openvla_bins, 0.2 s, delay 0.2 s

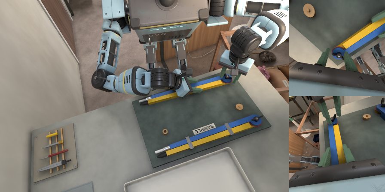R 231 -44 810, 83 10 54, 24 82 -53, 38. L 365 -80 794, 12 52 84, -79 -47 40, 46. Base. Camera 727, -12 -51 -85

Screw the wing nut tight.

128 128 128 128 128 128 76 132 126 128 125 117 112 107 128 128 128
